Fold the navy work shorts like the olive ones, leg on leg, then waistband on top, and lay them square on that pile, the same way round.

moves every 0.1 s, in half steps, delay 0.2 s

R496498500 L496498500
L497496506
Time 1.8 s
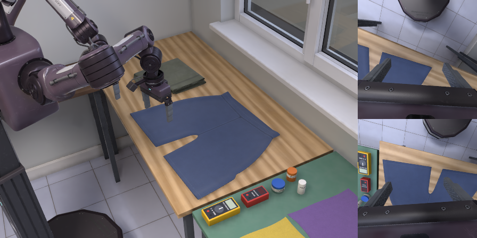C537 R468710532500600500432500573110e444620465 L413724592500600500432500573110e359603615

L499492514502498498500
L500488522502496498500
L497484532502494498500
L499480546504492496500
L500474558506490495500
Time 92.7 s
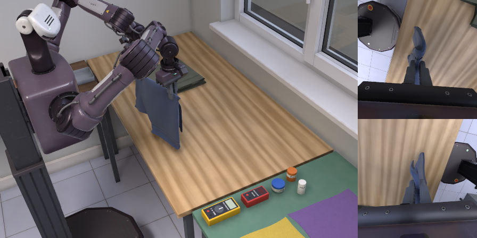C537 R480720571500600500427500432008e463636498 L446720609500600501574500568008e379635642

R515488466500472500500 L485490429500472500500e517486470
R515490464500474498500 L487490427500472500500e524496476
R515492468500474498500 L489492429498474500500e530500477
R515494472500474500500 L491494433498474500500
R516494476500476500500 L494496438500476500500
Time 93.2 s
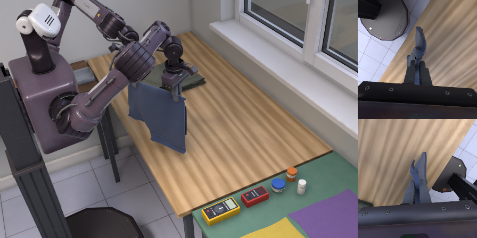C537 R485717562500600500446500416008e460633491 L442716590500600501554499584008e383631635

R514496481500478500500 L496498444500478500500
R512496483500480500500 L499498450498478500500
R511496485500482498500 L499498454498480500500
R511498487500482498500 L500500458500484498500
R509498487500484500500 L502498462500484498500
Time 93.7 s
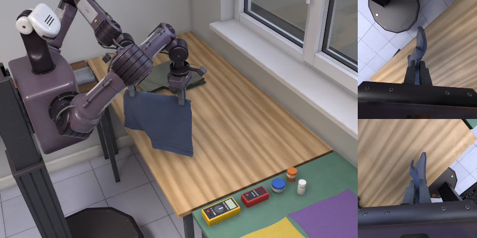C537 R490716555500600500466500406008e459633486 L442716573499600501534500594007e391631628

R507498489500486500500 L501498466500486500500e515500472
R505498491500486500500 L501498468500486500500e514500475
R505498491500488500500 L501498470500488500500e516502478
R505496493500490498500 L501498474498490500500e514502482
R505498493500490498500e506504503 L502500478500490500500
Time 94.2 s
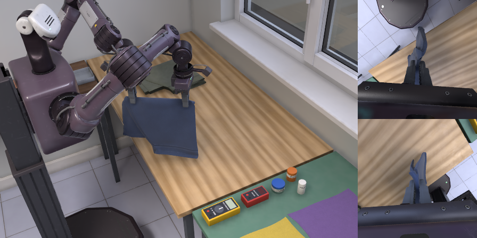C537 R493716552500600500481500402008e459633484 L443716562500600501520499598007e397632620

R504498496498490500500 L500500480500490498500
R502498496500492500500 L500498480500490498500
R502498496500492500500 L500498482500492500500
R502498496500492500500 L500498484500494500500
R502496496500492500500 L503498486500494500500
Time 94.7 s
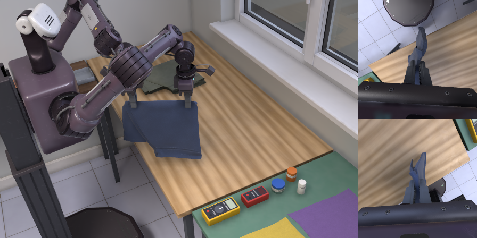C537 R495716550500600500490500401008e459633484 L444716555500600501510499599007e400632615

R502496498500494498500 L501498488500494500500
L499498492
R498498500 L498498498498498500500
hold
hold
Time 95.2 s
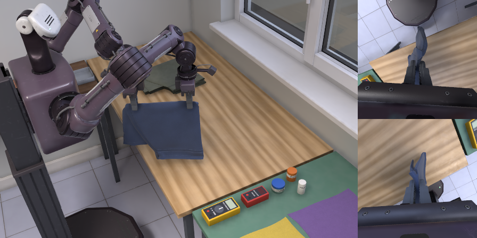C537 R496716549500600500495500400008e459633483 L445716551500600501505499600007e402633612

hold
hold
R496498502
R494496505 L494498503
hold
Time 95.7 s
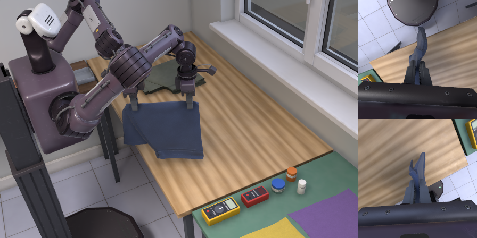C537 R496716549500600500495500400008e459633484 L445716551499600500505500600007e402633612

hold
R498498500
hold
hold
hold
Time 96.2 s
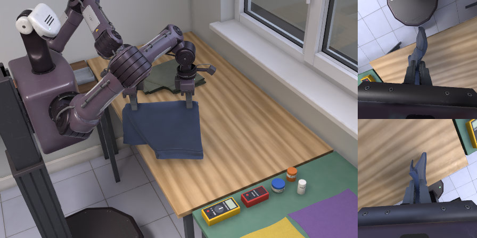C537 R496716549500600500495500400008e459633484 L445716552499600500505500600007e402633613

hold
hold
hold
hold
hold
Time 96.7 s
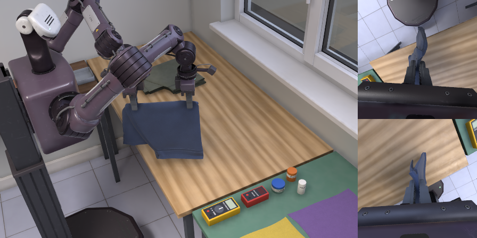C537 R496716549500600500495500400008e459633484 L445716552499600500505500600007e402633613

hold
hold
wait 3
B503500503
B509501510
B516503518
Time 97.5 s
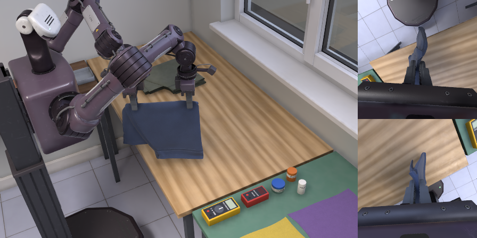C537 R496716549500600500495500400008e459633484 L445716552499600500505500600007e402633613

B523504526
L501500506500498500500 B530505533
B536507539
B540508544
B543509549
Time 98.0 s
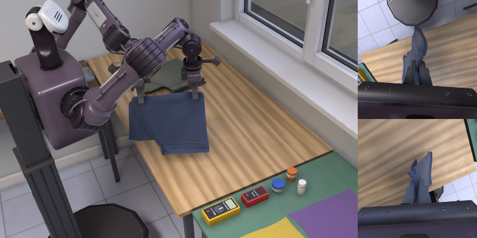C537 R502716566500600500503500400008e471633499 L451716564499600500497500600007e404633622

L494498501 B546509553
B549510555
B550510556
B549510556
B548510554
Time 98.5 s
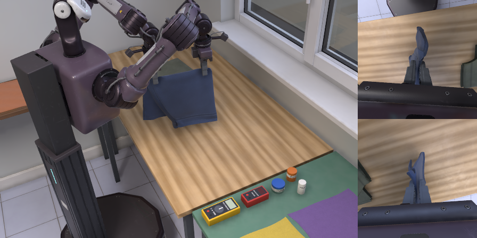C537 R512716610500600500522500403008e494633537 L463716598499600500477499597007e405633646

B546509551
B542508547
B538507543
B533506537
B527505531
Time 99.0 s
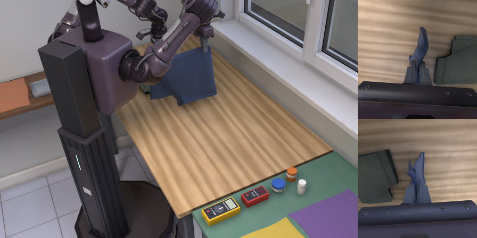C537 R514716657500600500542500409008e511633582 L467716636499600500458500591007e401633670

B520504523
B513502515
B506501507
hold
hold
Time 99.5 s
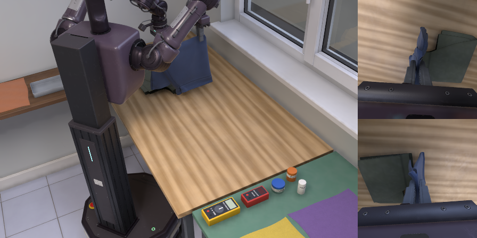C537 R510716682500600500551500414007e516633606 L466716656499600500448500586007e397633682

hold
hold
hold
hold
hold
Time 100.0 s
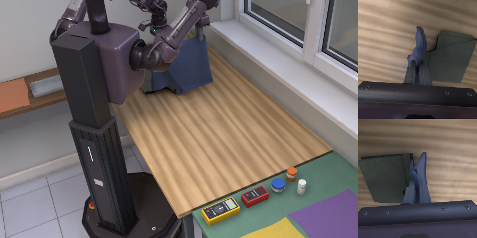C537 R510716682500600500552500414007e515633607 L466716656499600500448499586007e397633683

hold
hold
hold
hold
hold
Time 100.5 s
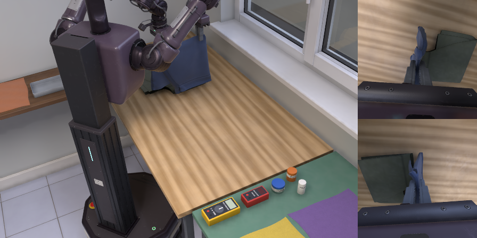C537 R510716682500600500552500414007e515633607 L466716656499600500448500586007e397633683

hold
hold
hold
hold
hold
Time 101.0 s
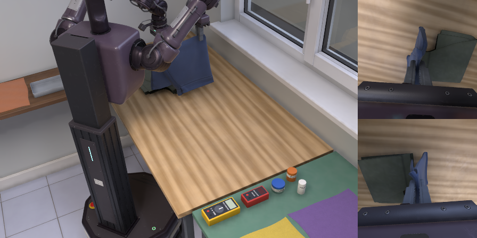C537 R510716682500600500552500414007e515633607 L466716656499600500448500586007e397633683

hold
hold
hold
hold
hold
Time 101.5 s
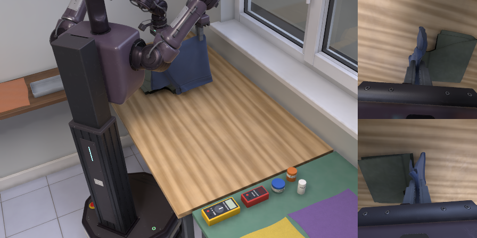C537 R510716682500600500552500414007e515633607 L466716656499600500448500586007e397633683

hold
hold
hold
hold
hold
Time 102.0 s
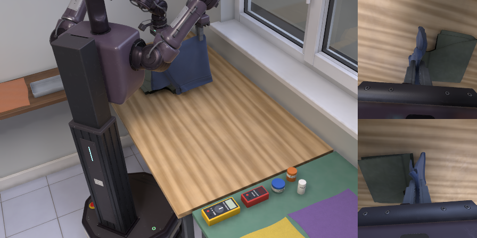C537 R510716682500600500552500414007e516633607 L466716656499600500448500586007e397633683

hold
hold
hold
hold
hold
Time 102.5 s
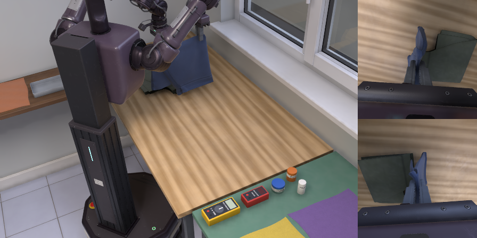C537 R510716682500600500552500414007e516633607 L466716656499600500448500586007e397633683

hold
hold
hold
R494500501 L494502501
R492504505 L492504505
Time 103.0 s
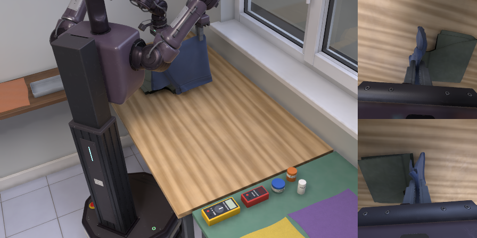C537 R510716682500600500552500414007e516633607 L466716656499600500448500586007e397633683

R493506507 L491506507
R491506509 L491506509
R491506509 L491506509
R491508509 L489508509
R489510511 L489510511
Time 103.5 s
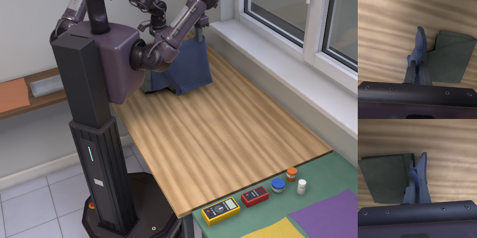C537 R509717684500600500552500414007e515633609 L465718658499600500448500586007e396634684

R487512515 L487512513
R486514518 L486514518
R486516518 L484516520
R484516520 L484518520
R482520522 L482520522
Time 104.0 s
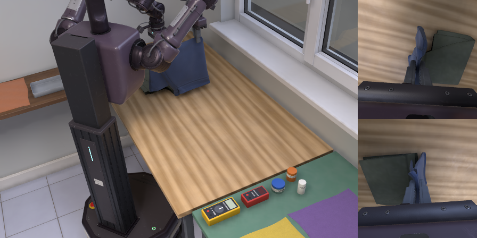C537 R506721688500600500552500414007e515635614 L463721661499600500448500586007e394635687

R480522524502500498500 L480522524500500498500
R480526526e502526538 L478526526
R479528530 L477528530
R479530532 L477530532
R477532532502500498500 L477532532e481512516
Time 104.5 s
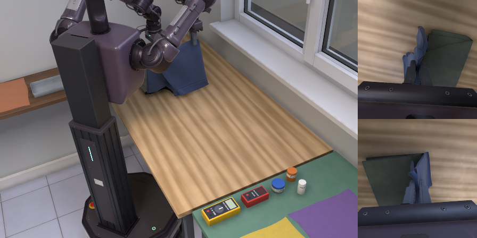C537 R502728696501600500552500414007e514640624 L458729669500600500448500586007e388639694

R475534535 L475534535
R474536537 L474534537
R474536537502498498500 L474536539
R476538539504498498500 L474538539
R474538539504500498500 L474540539
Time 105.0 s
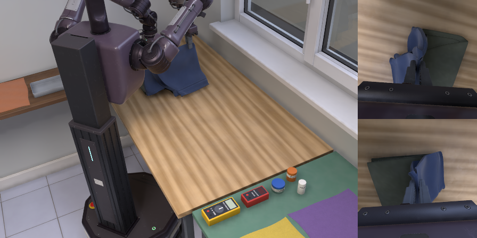C537 R495739706502600501551499414007e509646635 L452738679500600500448500586007e383644699

R474538537502500496500 L474540537
R476540539504500496500e474544547 L474540537e485516514
R476540539e478548542 L474540539
R477540534504500498500 L476538539
R477538534504500496500 L477538534
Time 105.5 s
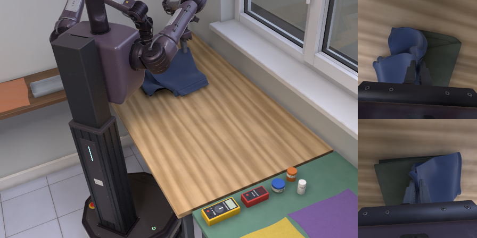C537 R489749716505600503552500414007e503653645 L445749689500600500448500586007e379648703

R479536532504500496500 L477536532
R477532532504498496500 L477532532
R479530530504498496500 L479530530
R480530526504500496500e465546530 L481530528
R484528526504500496500e466546525 L483528528
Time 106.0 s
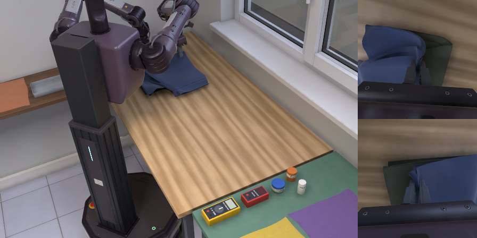C537 R483760726508600505552500414007e495663654 L439760700500600500448500586007e374653707

R486524523504500496500e466542521 L484524526e485534516
R486520519504500496500e468542519 L486520521
R488518517504500496500 L486518518
R491514513 L487514515
R491510511504500498500 L491510513
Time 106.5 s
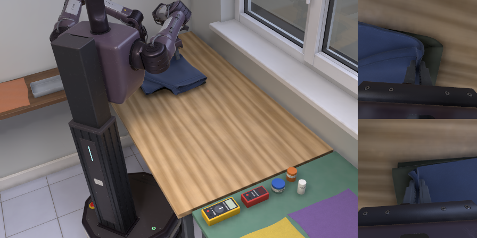C537 R478768734512599507552500414007e486673660 L435768708500600500448501586007e370660710

R493508511 L493508511
R495508509e479526508 L493506509
R495506507e482530506 L495506507
R496506504e480520502 L495506507
R496506502502498498500e484516502 L494506505
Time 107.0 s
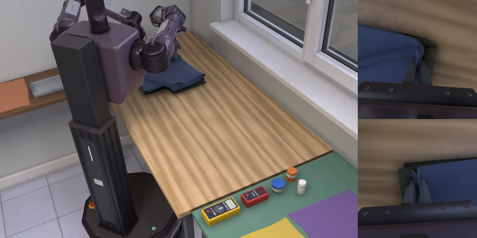C537 R476771738514599508551500414008e480679662 L432771712501600500448501586007e368661711

R496504504e486512503 L494504505
R496506504 L495506507
hold
hold
hold
